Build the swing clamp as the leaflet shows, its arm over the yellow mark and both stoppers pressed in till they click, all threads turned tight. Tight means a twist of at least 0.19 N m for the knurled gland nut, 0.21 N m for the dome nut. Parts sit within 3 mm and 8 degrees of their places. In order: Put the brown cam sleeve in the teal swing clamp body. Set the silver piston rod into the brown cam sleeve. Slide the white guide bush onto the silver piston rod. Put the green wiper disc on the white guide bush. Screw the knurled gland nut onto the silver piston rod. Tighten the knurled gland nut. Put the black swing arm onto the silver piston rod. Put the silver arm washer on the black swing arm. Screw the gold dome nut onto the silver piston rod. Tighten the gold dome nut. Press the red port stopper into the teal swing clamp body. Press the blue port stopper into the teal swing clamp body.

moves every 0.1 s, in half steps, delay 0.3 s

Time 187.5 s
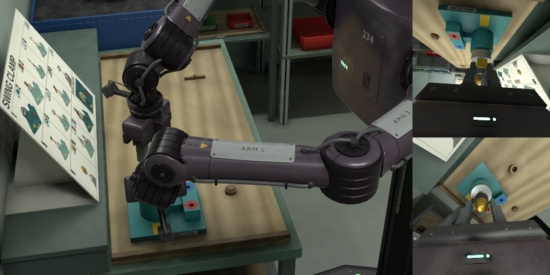C536 R469714520500600500535500594039e512626583 L471719507488564576401500484022e557666454

R503498504498394500500e499506494
R503498504500396500500e501506492
R503498504500394500500
R502500502500394500500e501506490
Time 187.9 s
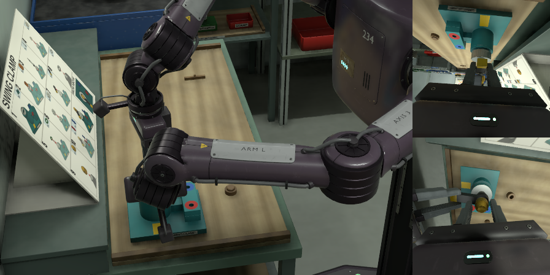C536 R469714520500600500447500585039e512626583 L471719507488564576401500484022e557666454

R502498502500396500500e497512492
R501498504500394500500e499508492
R501500504500394500500e501506494
R503500504500394500500e501506492
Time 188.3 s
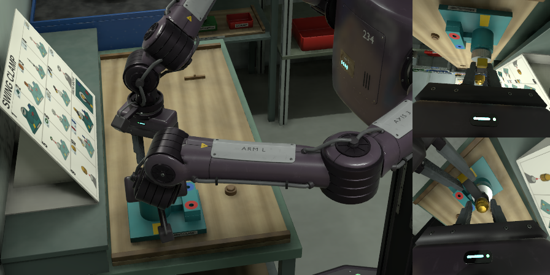C536 R469714520500600500402500520039e512626583 L472719507488564576401500484022e557666454

R503498504500394500461e503504492
R503498504500394498500
R502498502500402498500
R502498502498442500500
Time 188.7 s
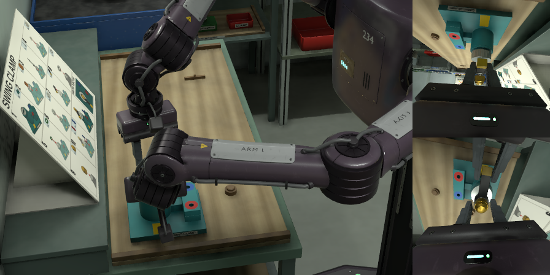C536 R469714520500600500418500442039e512625583 L471719507488564576401500484022e557666454

R503500504500492500500
R503498504500546500500
R503498504500588500500
R503500504500604500500
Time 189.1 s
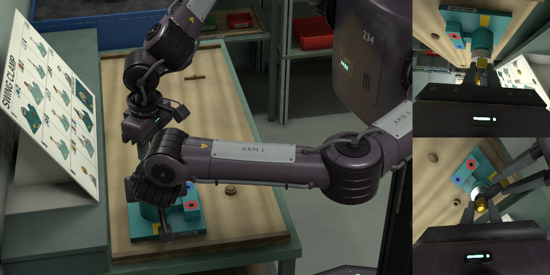C536 R469714520501600500450500413027e514623582 L472719507488564576401500484022e557666454

R503500504500608500500
R503500504500608500500
R503500504500606500500
R503500504500608500500e493518493
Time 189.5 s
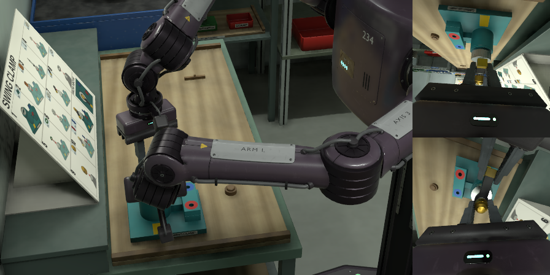C536 R469714520500600500405500469027e511628583 L471719507488564576401500484022e557666454

R505500503500608500500e499506492
R505500503500606500500e501504490
R505500503500606498500e501508490
R505500503500608498500e501508490
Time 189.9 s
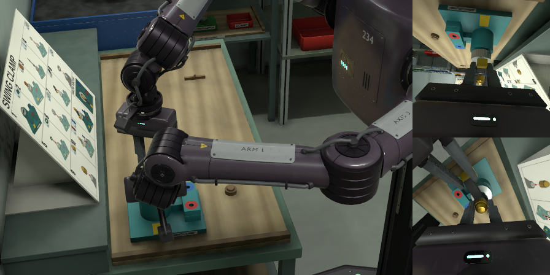C536 R469714520500600500408500540027e509631584 L471719507488564576401500484022e557666454

R505500503500608498500e501506490
R505500503500608500500e501506490
R505500503500608500500e501508492
R505500503500606498500e501508492
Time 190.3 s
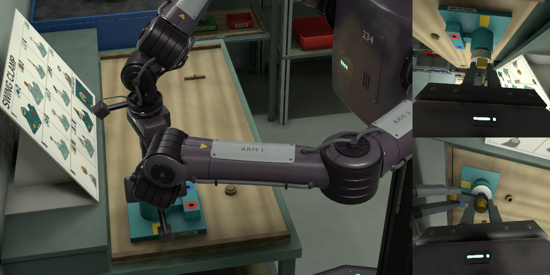C536 R469714520500600500477500597027e509631584 L471719507488564576401500484022e557665454

R504500501500606498500e503506490
R504500501500608500500e501506490
R504500501500608500500e501508492
R505500503500608500500e501508490
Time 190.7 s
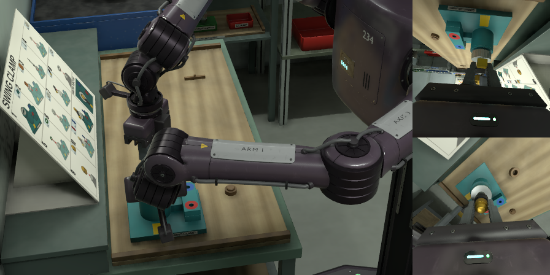C536 R469715520500600500546500589027e509631584 L471719507488564576401500484022e557666454

R504500501500608500500e501508492
R502500502498608498500e501504492
R503500504498606498500e499506494
R505500503500606500500e499508492
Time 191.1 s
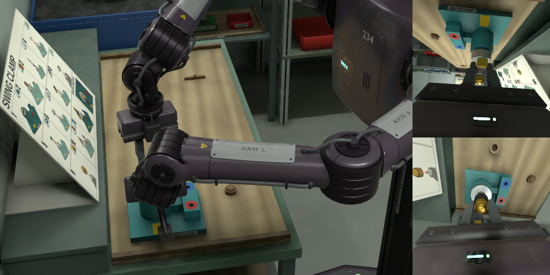C536 R469715520499600500599501516027e509631584 L471719507488564576401500484022e557666454

R504500501500608500500e501508490
R502500502500608498500e502506488
R503500504500608498512e500510488
R503500504500608500500
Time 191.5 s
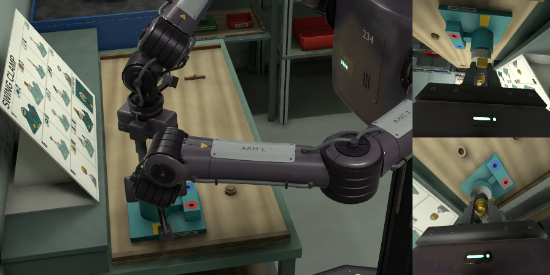C536 R469715520499600500579501439027e509631584 L471719507488564576401500484022e557666454

R503500504498600500500
R503500504498562500500
R503500504500522498500
hold
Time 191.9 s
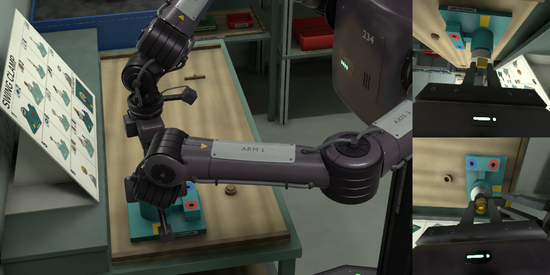C536 R469715520500600500511500401034e507634584 L471719507488564576401500484022e557666454

hold
hold
hold
R503500504500456500500e509490493
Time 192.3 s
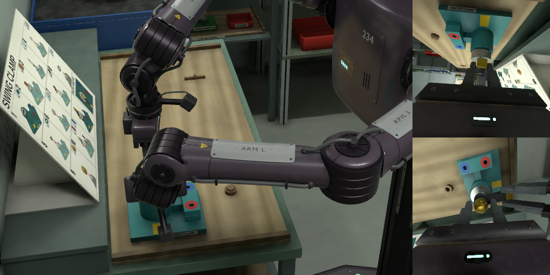C536 R469715520500600500501500400039e507635584 L471719507488564576401500484022e557666454

R503498504500414500500
R503496504500402502500
R505498503498400500500
R503500504500400500500
R501500504500400500500e516480486
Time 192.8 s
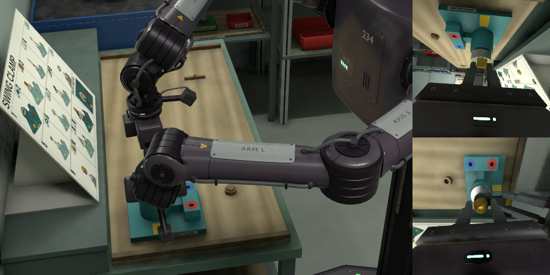C536 R469715520500600501533500406039e509632584 L471719507488564576401500484022e557666454

R503500504500400500500
R503498504500400500500e503500494
R502498502500400500500
R502500502500400500500e501506494
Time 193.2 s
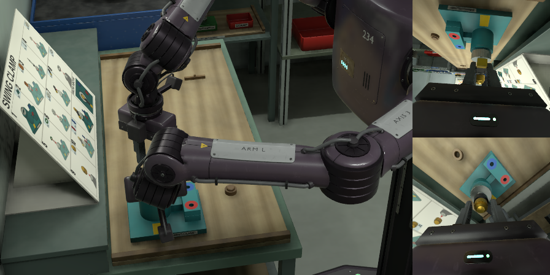C536 R469715520500600500593500464039e512626583 L471719507488564576401500484022e557665454

R503498504498400500500e497508496
R503498504500400500500e497508496
R503498504500400500500
R503500504500400500500e501506492
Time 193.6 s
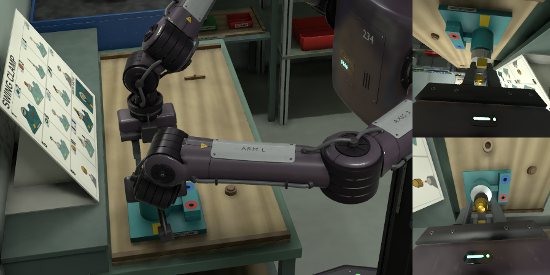C536 R469715520500600500592500539039e512626583 L471719507488564576401500484022e557666454

R503498504500400500500e497512494
R502498502500400500500e497512494
R502498502500400500500e501506492
R503500504500400500500e501504492
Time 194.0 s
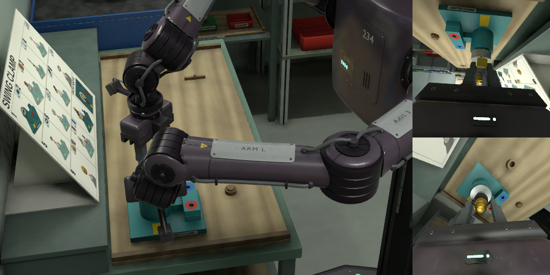C536 R469715520500600500539500592039e512626583 L472719507488564576401500484022e557666454

R503498504498400500500e501502494
R503498504498398500500e499506494
R503498504500400500500e499510490
R502500502500400500500e500508488
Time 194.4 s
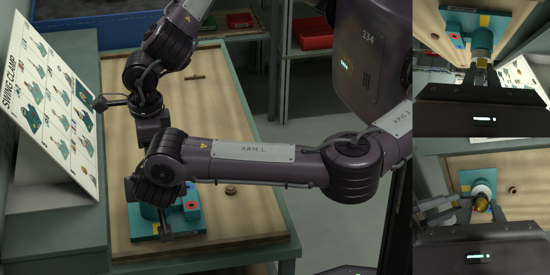C536 R469715520500600500464500593039e512626583 L471719507488564576401500484022e557666454

R502500502500400500500e503504490
R503498504500400500500e503504492
R503498504500400500500e501506492
R503498504500400500500e499508492
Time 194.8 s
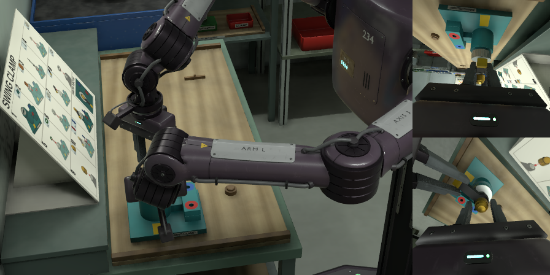C536 R469715520500600500409500542039e512626583 L471719507488564576401500484022e557666454

R502498502500400500500e499508492
R503500504500400500461
R503500504500400500500
R503498504500406500500
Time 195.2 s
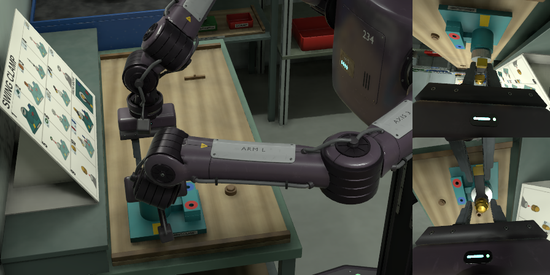C536 R469714520500600500405500467039e512626583 L471719507488564576401500484022e557665454

R502498502500444500500
R502498502500492500500
R501500504498546500500
R501500504498588500500
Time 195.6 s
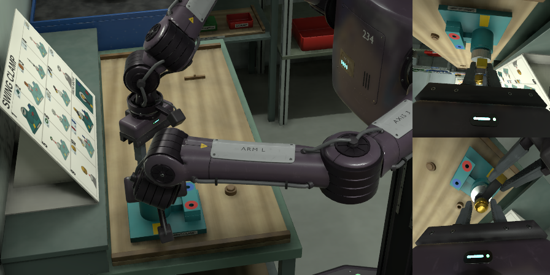C536 R469715520500600501449501414039e515622582 L471719507488564576401500484022e557666454

R501500504500606500500
R503500504500608500500
R503500504500608500500
R503500506500608500500
